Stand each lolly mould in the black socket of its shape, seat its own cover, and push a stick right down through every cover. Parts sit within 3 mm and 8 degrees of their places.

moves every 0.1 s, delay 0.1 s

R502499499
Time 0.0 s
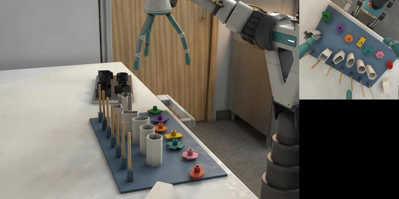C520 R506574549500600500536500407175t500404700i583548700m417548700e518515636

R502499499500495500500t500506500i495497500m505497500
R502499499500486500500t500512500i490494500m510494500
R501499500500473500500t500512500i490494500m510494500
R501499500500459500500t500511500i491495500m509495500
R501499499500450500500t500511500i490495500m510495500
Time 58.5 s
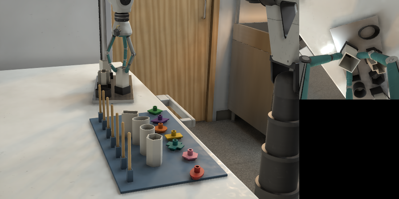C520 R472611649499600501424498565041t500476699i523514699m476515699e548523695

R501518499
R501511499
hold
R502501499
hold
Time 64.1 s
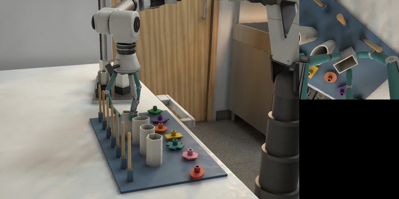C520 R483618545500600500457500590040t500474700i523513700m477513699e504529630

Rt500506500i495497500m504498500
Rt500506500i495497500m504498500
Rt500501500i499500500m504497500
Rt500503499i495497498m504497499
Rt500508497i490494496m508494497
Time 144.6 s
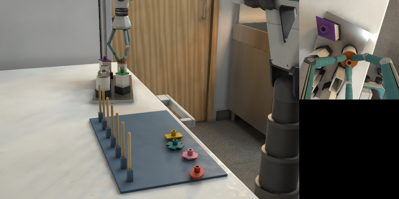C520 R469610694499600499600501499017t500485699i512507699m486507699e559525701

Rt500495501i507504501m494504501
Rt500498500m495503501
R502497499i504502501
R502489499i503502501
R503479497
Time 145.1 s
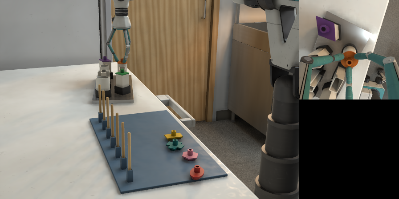C520 R469610694499600499600501499032t500480699i519511700m479512700e559525702

R506473487i499499500m502499500
R511472473i498498500m504498500
R516480455i497498500
R521489442
R524497433
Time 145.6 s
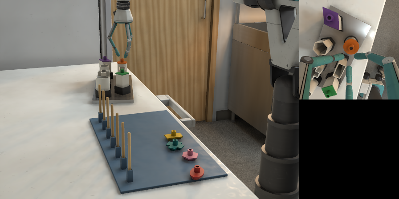C520 R472602683498600500600502499027t500480699i517510700m483510700e561524703

R525502429
R526505427499501499500
R526506427
R526507427
R526507427
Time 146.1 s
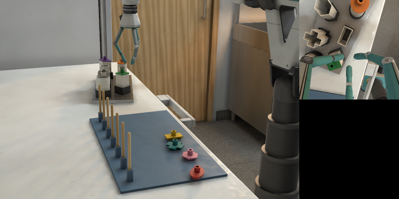C520 R481603658498600500600502498027t500480699i517510700m483510700e560524702

R526507427
R526507427500501500500
R526507427
R526507427e466508480
R526507428
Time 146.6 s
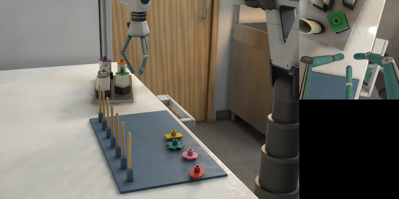C520 R491607627499600500600501497027t500480699i517510700m483510700e548528695

R526507428500501499500
R526507428
R526508428
R526508427
R526507428e458513453
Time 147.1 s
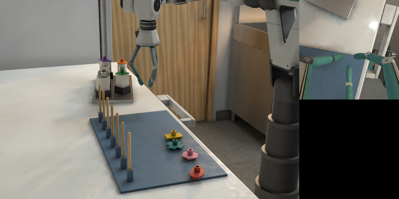C520 R500610601499600500600501496027t500480699i517510700m483510700e534532685

R526507427e459512450
R526507427500501500500e460512444
R526507427e463514441
R526507428e467515438
R526508428e471515435
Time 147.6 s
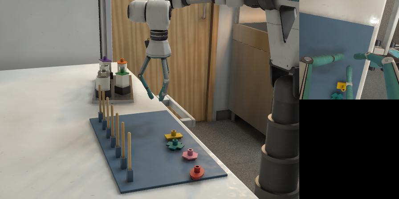C520 R509614573500600501600500496027t500480699i517510700m483510700e516537663

R526510429e475514433
R525513431
R523517437
R518520452499501500500
R513520468
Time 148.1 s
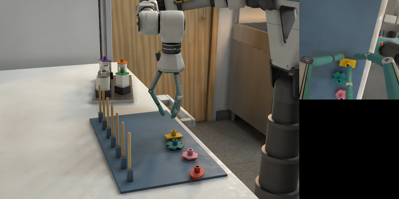C520 R519620544500600501600500495027t500480699i517510700m483510700e506544631

R507514483
hold
hold
hold
hold
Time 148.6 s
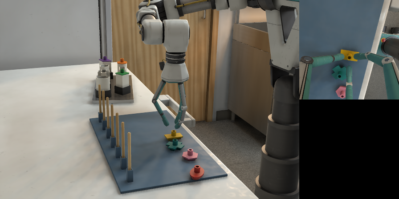C520 R520623540500600500600500495027t500480699i517510700m483510700e505547627

R502507499500499500500
R502515499
R503521499
R502521499
R502516499
hold
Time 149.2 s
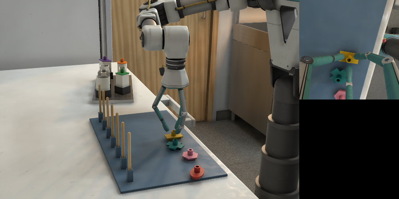C520 R520629540500600500600500495027t500480699i517510700m483510700e506550627

hold
Rt500502501i497498500m503498500
Rt500504501i495497500m505497500
Rt500505500i495497500
Rt500506500i495497500m505497500
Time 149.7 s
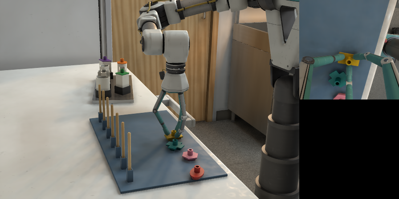C520 R521631540500600500600500495021t500482700i514508700m486508700e506551627

Rt500506500i495497500m505497500
Rt500506500i499500500m505497500
Rt500503498i496498498m504498498
Rt500507497i490495496m509495496
R501498500t500507497i489494496m510494496
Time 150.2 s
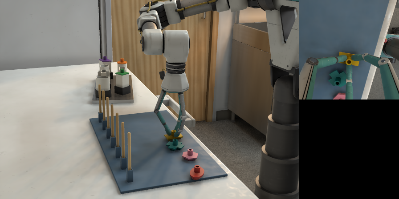C520 R521631540500600500600500495012t500488700i511506700m489507700e506551627

R500489502m509494496
R499478506
R493470520500497500500i491494497
R487466537500494500500
R481470553501489500500
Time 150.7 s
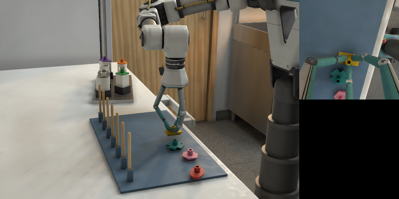C520 R519625543500600500600500497011t500488699i510506700m490506699e506547633

R478474563500484500500
R476479567500480500500e522477570
R475483569500478500500e527477570
R475484569501478500500
R475485569501477500500
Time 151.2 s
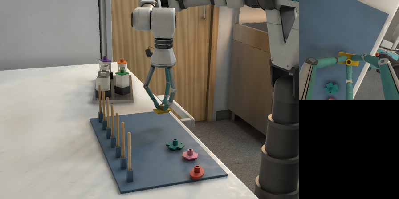C520 R511617565500600499599500517011t500488699i510506700m490506699e512540654

R475485569501477500500
R475485569501477500500
R474485569501477500500
R474485569501477500500
R474485570501477500500
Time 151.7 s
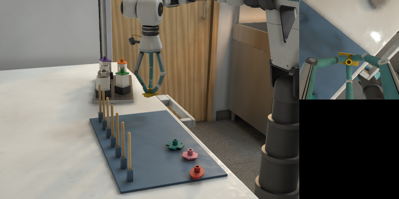C520 R499611596500600500587500549011t500488699i510506700m490506699e530532681

R475485570501477500500
R475485570501477500500
R475485569500476500500
R475484569500476500500
R475484570500476501500
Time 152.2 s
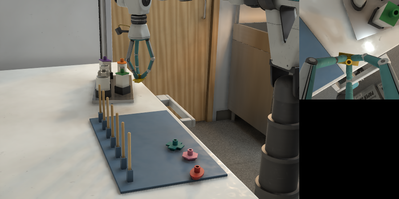C520 R489606623500600500568500573011t500488699i510506700m490506699e545528693

R475484570501477501500
R475485570501477501500
R475486569501477500500
R475489569500479500500
R476495566500482500500
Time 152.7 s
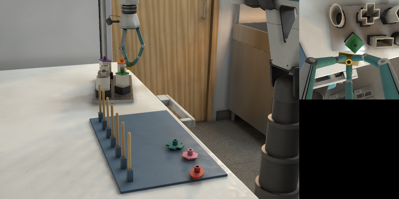C520 R478600651500600500542500591011t500488699i510506700m490506699e554526699

R479503561500487501500
R484512545501491501500
R490516529
R496513514
hold
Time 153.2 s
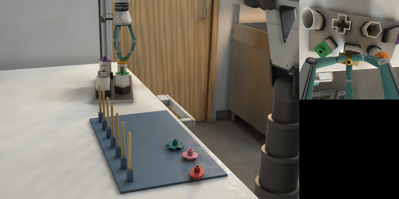C520 R471603670500600500528500596011t500488699i510506700m490506699e555525700

R501502501
hold
Ri491493496m508494497
hold
hold
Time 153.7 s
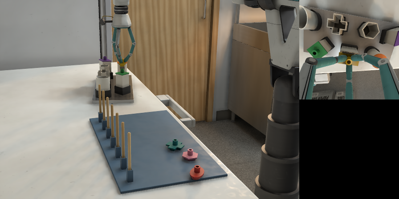C520 R470605671499600501527500596011t500488699i510505700m490506699e555526700

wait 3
R502498498
hold
hold
R501498499
hold
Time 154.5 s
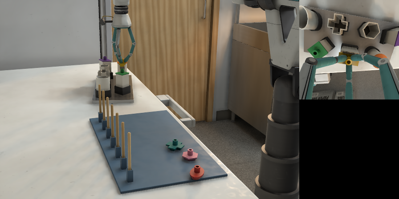C520 R470605671499600501527499596011t500488699i510505700m490506699e555526700

hold
R501502500
R502506500i490495496
R502509500
R502511500
R502511500
R502510499
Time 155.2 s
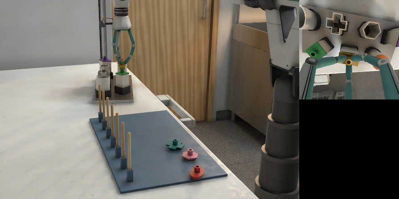C520 R470607671500600501527499596011t500488699i510506699m489506700e555526700

R502506499
hold
R501500499
Ri491493496m509495497
hold
hold
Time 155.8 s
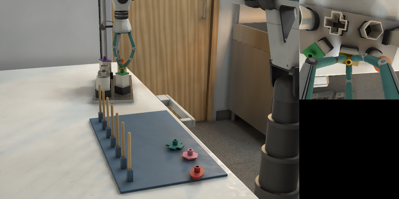C520 R470610671500600501527499596012t500487699i510505699m489506699e555526700

hold
R501499499t500505498i493495497m507496497
Rt500502499i498498499m502499499
Rt500499500i501500500m499500500
Rt500499500i501501500m499501500
Rt500498500i502501500m498501500
Rt500498500i502501500m498501500
Rt500494500i506503500m495503500
Rt500493500i507504500m494504500
Rt500493500i507504500m494504500
Ri504503500m498501500
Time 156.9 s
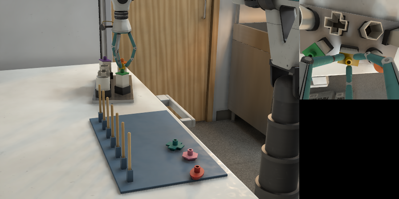C520 R470610671499600501527500596027t500480699i517509699m483510699e555526700

R502497499t500499500i501501500m501500500
R502489499t500504499i495497499m505497499
R502479497t500507498i490494497m509495497
R505473488t500506499m507496498
R510472476t500498502i503502502m496502502
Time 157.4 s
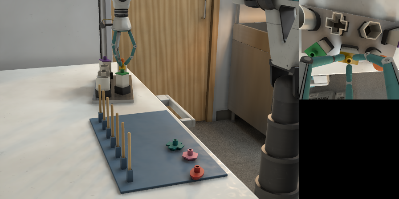C520 R471606671499600501527500596015t500484698i511506697m489506697e555526700

R516480459t500496502
R520488445
R523497435
R524502431
R525505429500501499500
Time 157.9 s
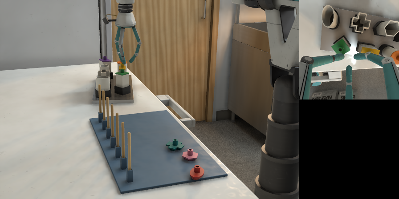C520 R477602651499600501527499596027t500480700i517510700m483510700e553526698

R525506429
R526507429e474503485
R526507430499501500500e473502482
R526506430499501500500e470502478
R526506430e469505477
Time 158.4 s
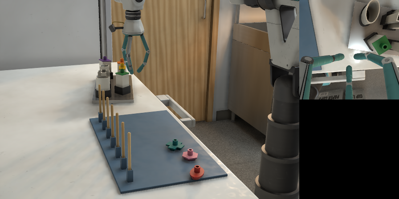C520 R486605626500600501529499596027t500480700i517510700m483510700e544528693

R525507430e466507472
R525507430500501500500e464508468
R525507430
R526507429500501500500
R525507429499501500500
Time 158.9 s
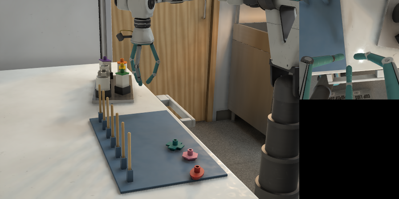C520 R496608596500600501530499595027t500480700i517510700m483510700e527531677

R526507429499501500500
R526507430499501500500e466510447
R526507430
R525507430499501500500
R525507430
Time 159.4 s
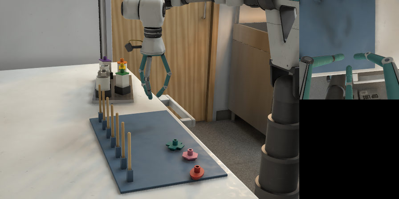C520 R505611568500600501531499595027t500480700i517510700m483510700e512536655

R525507430499501500500
R526507430500501500500
R526508430
R526510430499501500500
R524513434499501500500e494511435
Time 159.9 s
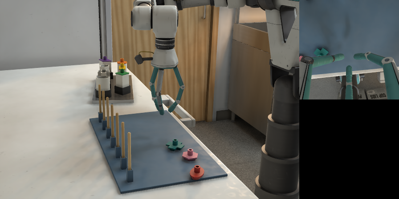C520 R513614544500600501532499595027t500480700i517510700m483510700e505540633

R522517440e498511442
R517519455
R512520470
R507514485
hold
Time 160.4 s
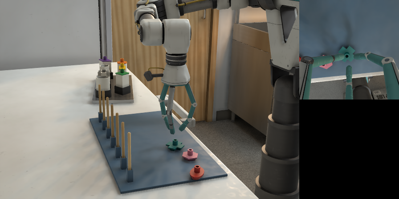C520 R520622524500600501533499594027t500480700i517510700m483510700e504545610

hold
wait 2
R501499499
hold
R501504499
R502512499500500501500
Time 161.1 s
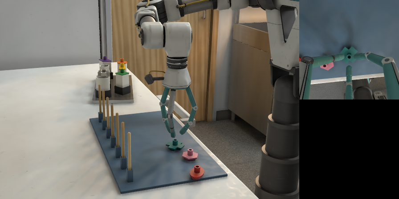C520 R520623523500600500533500594027t500480700i517510700m483510700e504545610

R502520500
R502523500
R502520500
R502513499
hold
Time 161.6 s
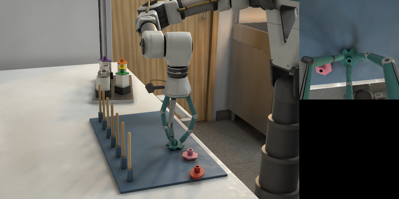C520 R521631523500600500533500594027t500480700i517510700m483510700e505549610

hold
Rt500505500i495497500m505497500
hold
Rt500505500i495497500m505497500
Rt500505500i495497500m505497500
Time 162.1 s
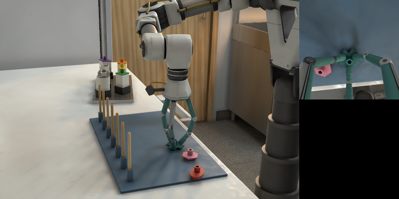C520 R521631523500600500533500594017t500485700i513507700m487507700e505549610

Rt500505500i495497500m505497500
Rt500505500i499499499m501500499
Rt500503498i494497497m506497497
Rt500507497i489494495m511494495
R501494501t500506497
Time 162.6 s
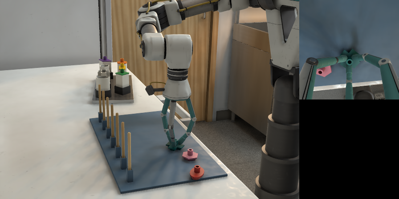C520 R521631523500600500533500594012t500488699i511506700m489506699e505549610

R500484502m510495497
R494474512
R487468527500499500500
R479469543500497500500
R473473555500495500500
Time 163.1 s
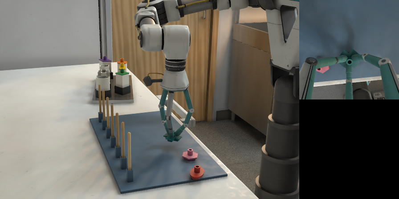C520 R517623530499600500532501595011t500489699i511506700m490506700e504545618

R470478561501493500500
R469483564501492500500
R468485565501491500500
R468486566501491500500
R467487566501491500500
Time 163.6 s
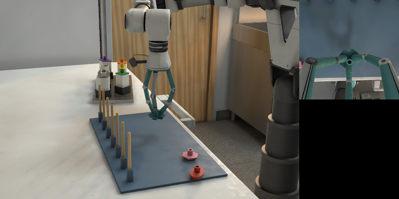C520 R506617552499600500523501597011t500489699i511506700m490506700e506540638

R467487566501491500500
R468487566500490500500
R468486566500490500500
R468486566501491500500e529485551
R467487566501491500500
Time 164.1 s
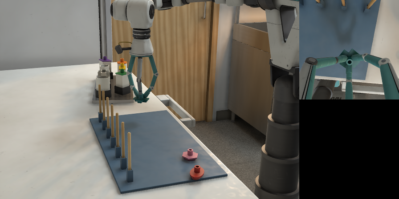C520 R491611581500600499509501600011t500489699i511506700m490506700e518534666

R467487566501491500500
R467487565501491500500
R467486566501491500500m510496496
R468486566501491500500
R468486566500490500500
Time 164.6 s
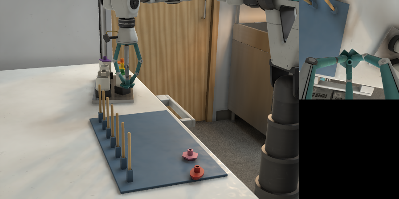C520 R478607607500600500497500600011t500489699i511506700m490506699e528530680

R468486566500490501500
R467486566500491501500
R467487566501491501500
R467487566501491500500
R468488566501491500500
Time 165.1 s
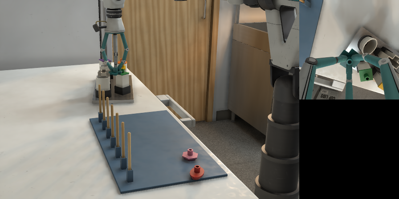C520 R466602631500600500485500599011t500489699i511506700m490506699e535529686

R469492565500492501500e505496505
R470498562500494501500e502497502
R475505552
R482512537501498501500
R490513521
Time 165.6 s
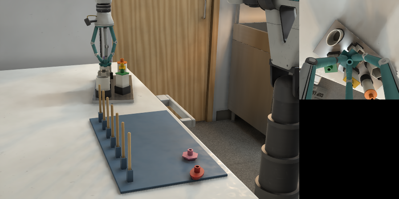C520 R453601655500600499477501597011t500489699i511506700m490506699e537527688

R497509509
hold
hold
hold
R502501499501501501500
R502503499501502501500
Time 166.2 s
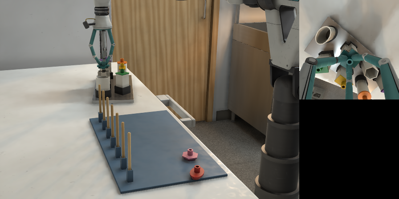C520 R451605659499600500476499597011t500489699i511506700m490506699e537528688

R503507499502503502500
R503511499
R503513499501502501500
R502513499
hold
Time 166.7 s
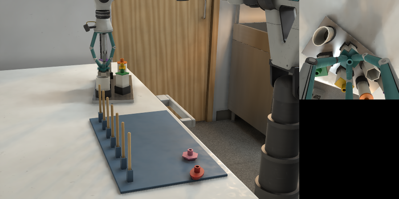C520 R452608659498600502479497598011t500489699i511506700m490506699e537529688

R501504499
Rt500505499i488495496m509496497
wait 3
Rt500504499i491496497m507497498
Rt500501499i497499499m502499499
Rt500499500i501500500m499500500
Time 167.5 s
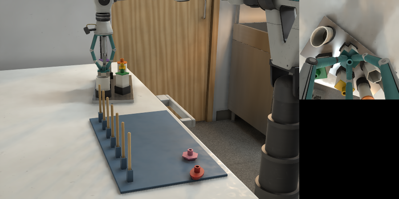C520 R452610659498600502479497598013t500488699i512507699m489506699e537529688

Rt500499500i501501500m499501500
Rt500498500i502501500m498501500
Rt500497500i502501500m498501500
Rt500493500i505503500m495503500
Rt500492501i506504501m493504501
Rt500492501i506504500m493504501
Rt500494501i505503500m494503501
R502498499t500495501
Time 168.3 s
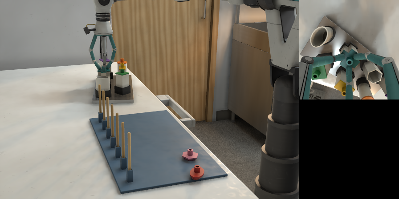C520 R452610659498600502479498598028t500480699i518511699m483510699e537529688

R502490499t500501500i496497499m503499500
R503480497t500507499i489494498m509495498
R508473488t500508498m510495497
R515471476t500499501i502501501m497501501
R523478459
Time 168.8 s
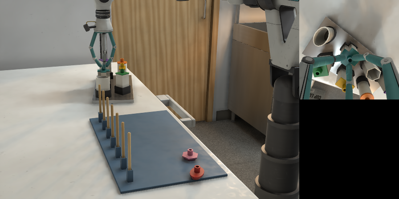C520 R453605657498600502479498598013t500485698i510506698m490506697e538528689

R529487446
R533496438500501500500
R535502434t500499500
R536505434500501499500e489500491
R537506433499501499500
